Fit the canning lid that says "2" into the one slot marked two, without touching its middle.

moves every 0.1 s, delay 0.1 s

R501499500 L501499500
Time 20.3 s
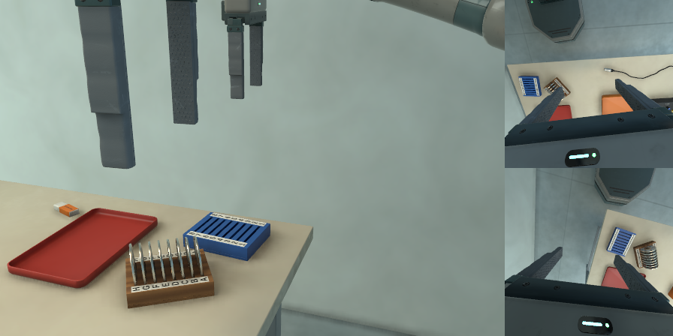C519 R497546485500600500474500403128e568490531 L478532353500600500474500403128e509479275

R498501493500499500500
R493504483499497500500
R487509469498494500500
R482513459498491499500
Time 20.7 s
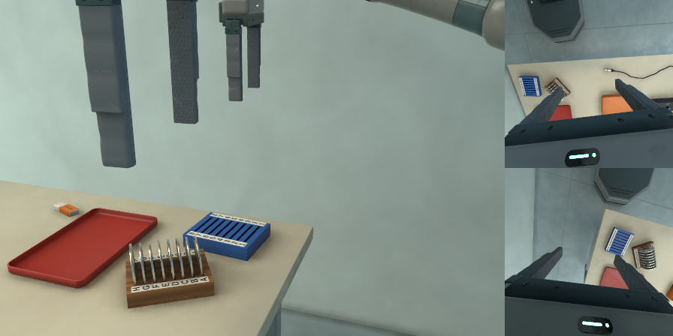C519 R496547482500600499476499403128e566491530 L478532353500600500474500403128e509479276

R479516450498490499500
R476517445497489499500e460507465
R475518443497489499500e460508462
R475518443497489499500e461508459
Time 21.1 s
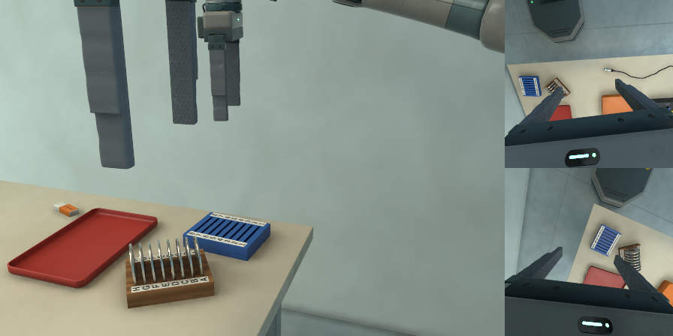C519 R487553464502600496489497401128e554493521 L478532353500600500474500403128e509479276

R475518442497488499500
R475518442496488499500
R475519442496488499500
R476521443496489500500
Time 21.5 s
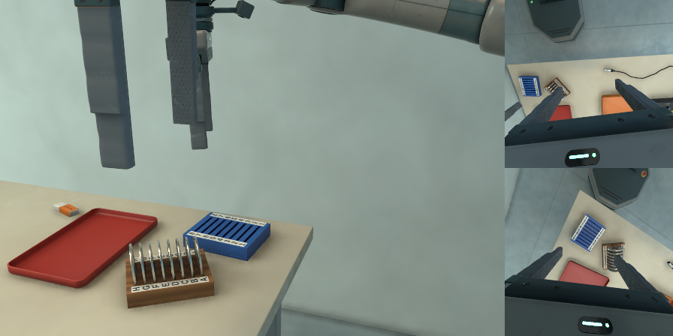C519 R477559443506600493504493400128e540496506 L478532353500600500474500403128e509479276

R476523445497489500500
R477526447497489500500e473519448
R479529451497490500500e477519450
R481532457498492500500
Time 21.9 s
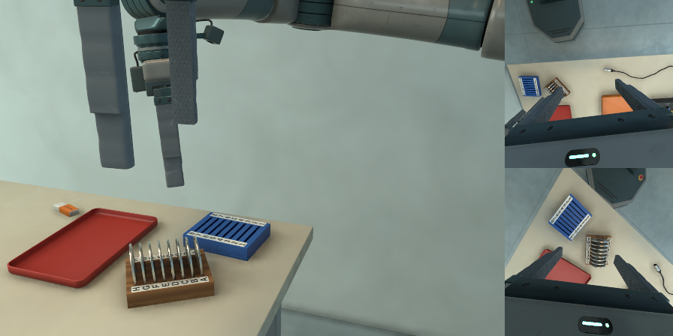C519 R468568424509599490517489402128e529503488 L478532353500600500474500403128e509479276

R485533466498495501500
R489533475
R493529484
R496523490500500501500
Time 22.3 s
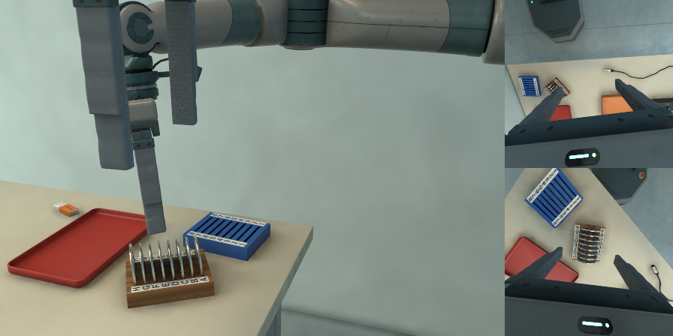C519 R462582411509599489523487404128e522512472 L478532353500600500474500403128e509479276

R498515494
hold
hold
hold
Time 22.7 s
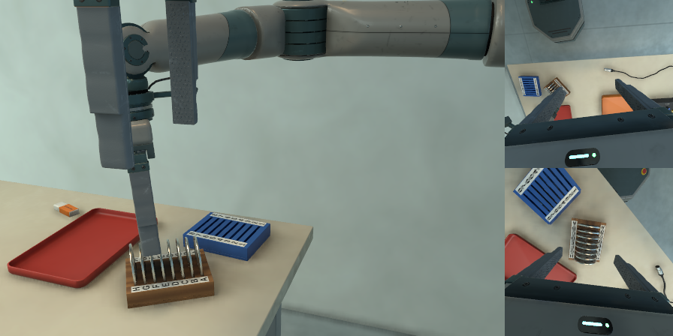C519 R461586409509599489523487404128e522515470 L478532353500600500474500403128e509479276

hold
hold
hold
R503498501
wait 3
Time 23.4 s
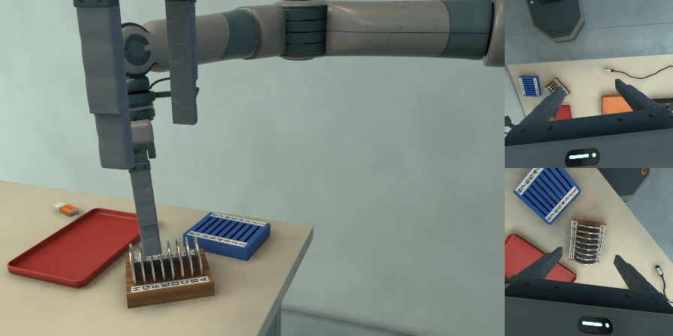C519 R461586409509599489523487404128e522514471 L478532353500600500474500403128e509479276

R501500501500500500460
R501506501500500500460
R501513501500500500460
R501518501500500500487
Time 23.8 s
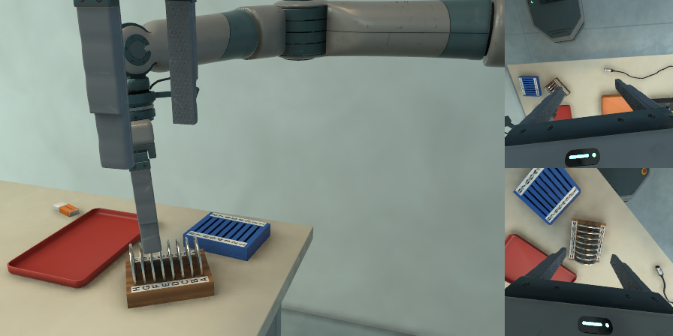C519 R461586409509599489523487404095e522515471 L478532353500600500474500403128e509479276

R501520501
R501518501e498510494
R501517501e499509495
R501512501
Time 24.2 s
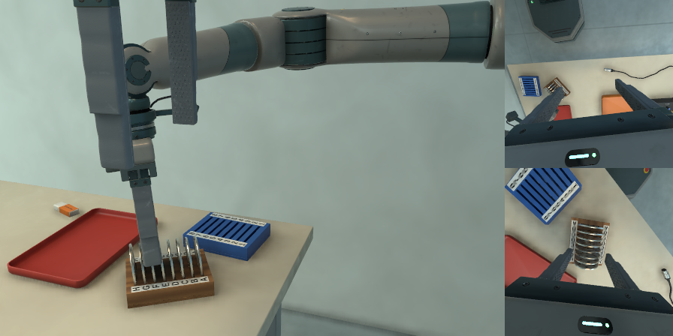C519 R461593409509599489523487404082e522519470 L478532353500600500474500403128e509479276

R501509501
R501506501
R501504501
hold
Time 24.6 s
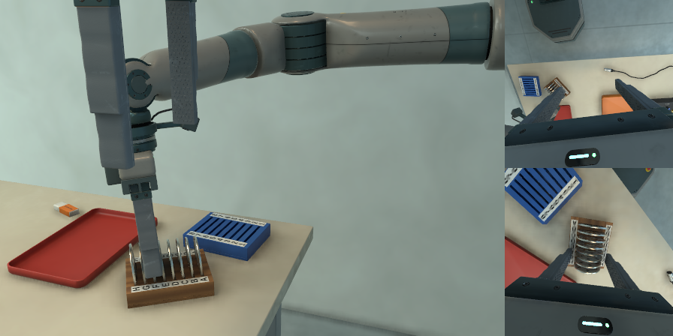C519 R461597410509599489523487404082e522521470 L478532353500600500474500403128e509479276

hold
hold
R502499500499500500497
hold
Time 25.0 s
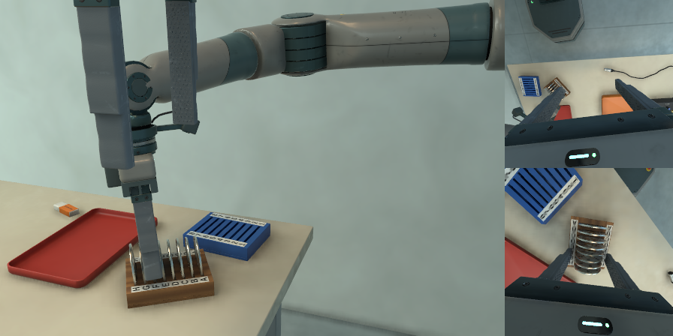C519 R461598410509599489523487404082e522521470 L478532353500600500474500403128e509479276

R501499500500500500497
hold
R501499501500500500497
hold
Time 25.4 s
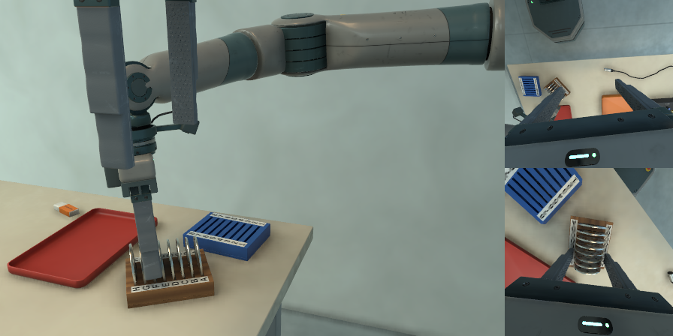C519 R461598409509599489523487404073e522521470 L478532353500600500474500403128e509479276

R502499501500500500497
hold
R501499500500500500497
hold
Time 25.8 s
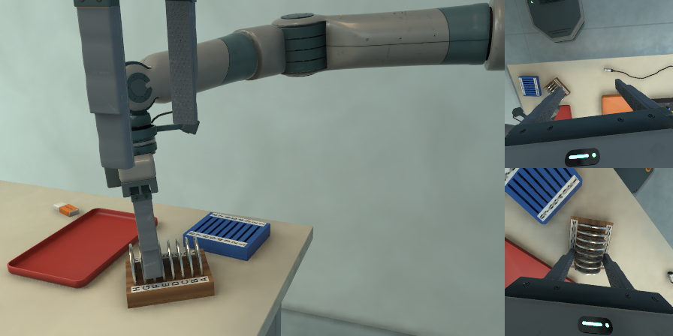C519 R461598409509599489523487404068e522521470 L478532353500600500474500403128e509479276

R501499501500500500497
hold
R502498501
R501494501
R501488500
R500480500
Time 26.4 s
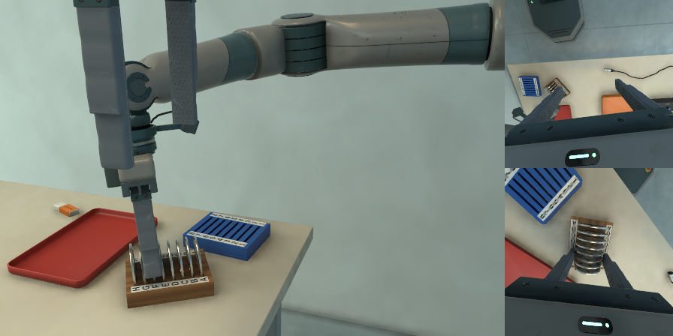C519 R461598409509599489523487404068e522521470 L478532353500600500474500403128e509479276

R500473500
R500466500
R500463500e499479497 Le498501503
R500464500
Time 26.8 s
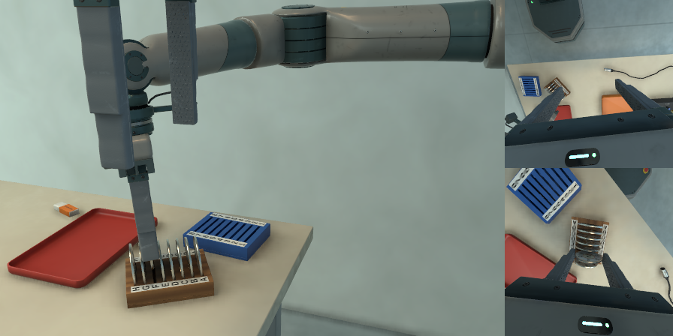C519 R461589409509599489523487404068e522517470 L478532353500600500474500403128e509479276

R500468501
R500479500
hold
hold
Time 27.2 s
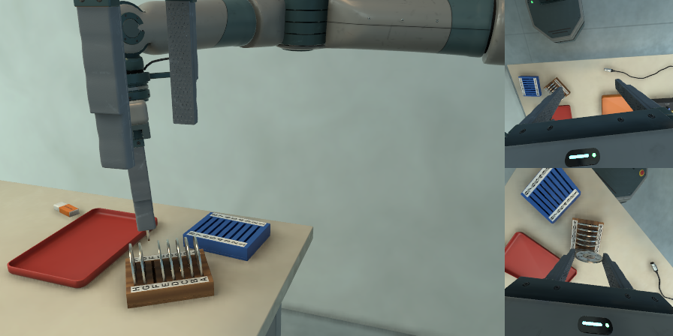C519 R460578409509599489523487404068e522510469 L478532353500600500474500403128e509479276

hold
R509499508500504501500
R518499516500509501500
R528499526500514502500
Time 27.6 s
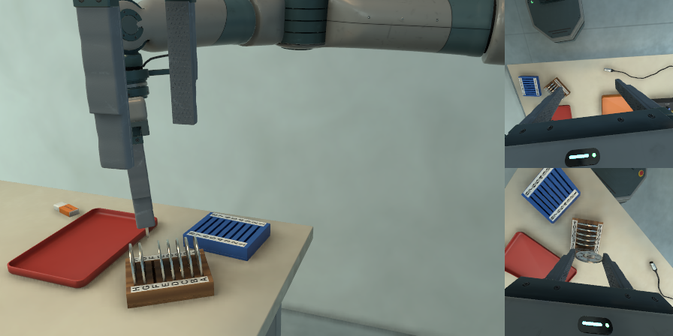C519 R461578409509599489522487403068e522510470 L478532353500600500474500403128e509479276

R534499531500517502500e518495552
R537499534500519502500
R539499535500520502500
R540499535500521502500
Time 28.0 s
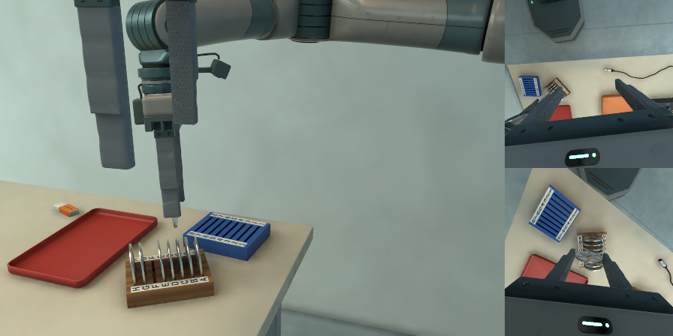C519 R471578419504599488504488401068e528508488 L478532353500600500474500403128e509479276

R540499536500521502500
R540500537500521502500
R539503536499520502500
R534512531500519501500e528504537
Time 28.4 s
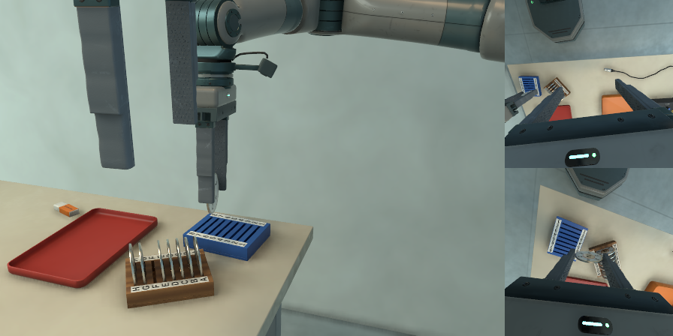C519 R485578431497599488478488403068e539507507 L478532353500600500474500403128e509479275

R528520525500516501500e522506527
R518526515500510500500e513511516
R510527508
R504522503
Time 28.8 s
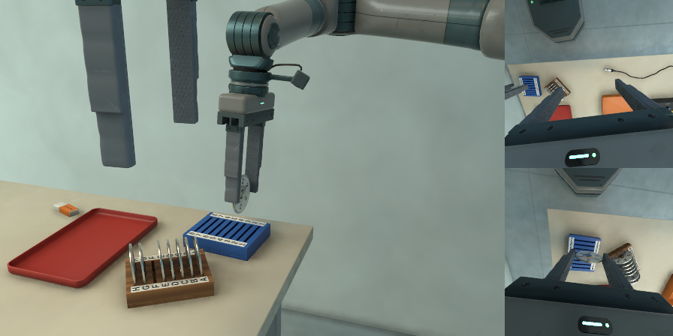C519 R495584441492599489459487410068e548508518 L478532353500600500474500403128e509479276

R502517501
R501509501
hold
hold
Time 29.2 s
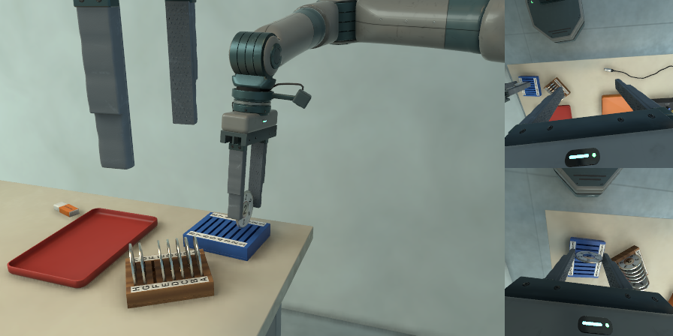C519 R496591442493599489459487410068e549513519 L478532353500600500474500403128e509479276

hold
R501501499500500499500
R501503498
R501504498
R501505500
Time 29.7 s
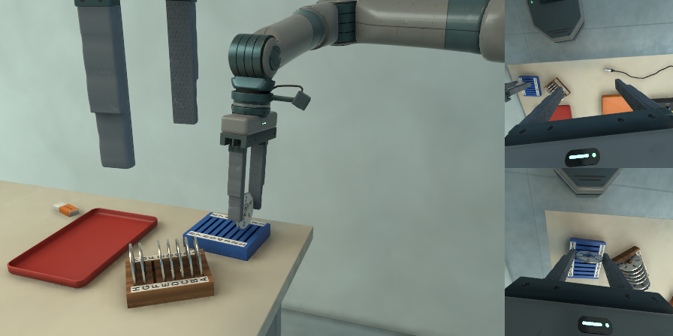C519 R496592441494599489459487410068e548513518 L478532353500600500474500403128e509479276

R501505500
R501505500
R501506500
R501507500
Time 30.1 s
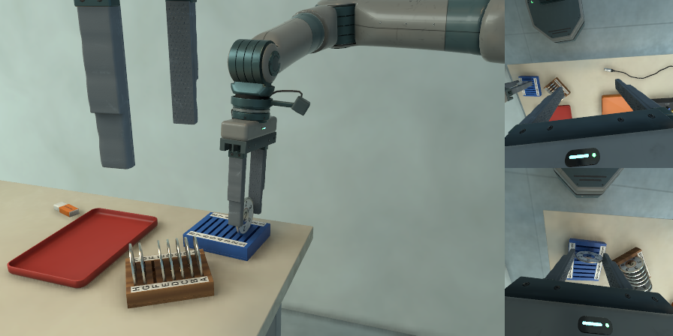C519 R496594441494599489458487410068e548514518 L478532353500600500474500403128e509479276

R501508500
R501508500
R501507501
R501505501
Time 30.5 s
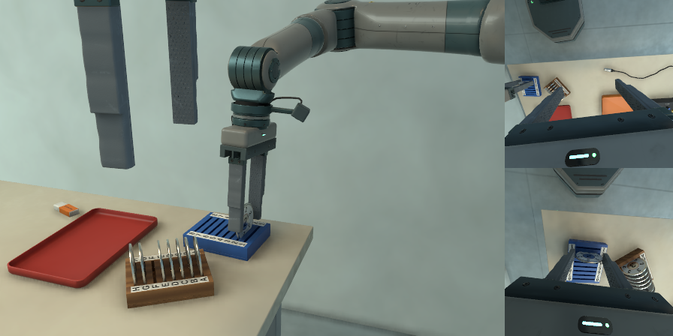C519 R496597441494599489459487410068e548516518 L478532353500600500474500403128e509479276

hold
R501500500
hold
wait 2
R501500500500500500518
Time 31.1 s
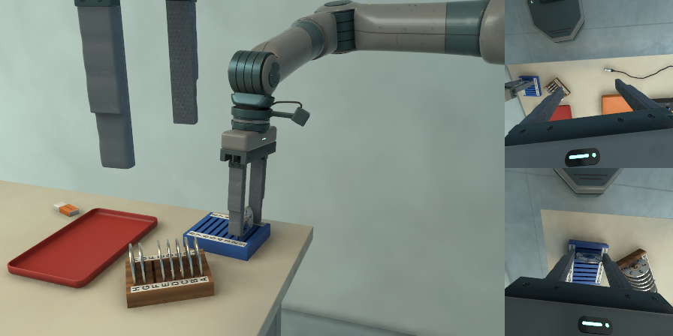C519 R496598441494599489458487410068e548517518 L478532353500600500474500403128e509479276

hold
hold
hold
R501497500
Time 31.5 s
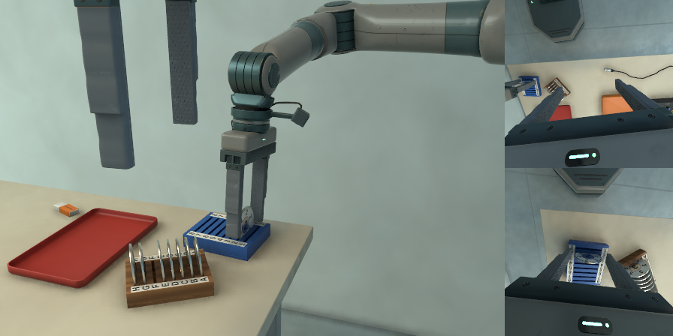C519 R496598441494599489458487410086e548517518 L478532353500600500474500403128e509479276

R501491500
R501483500
R501472500
R501463500
